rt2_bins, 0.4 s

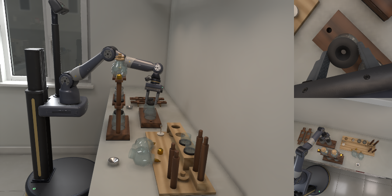R 631 -229 964, -18 -29 -94, -86 52 0, 56. Base. Camera 444 -1626 1399, 11 95 -28, 99 -10 5

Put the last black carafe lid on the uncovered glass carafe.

0 128 128 120 128 128 128 138 128 128 128
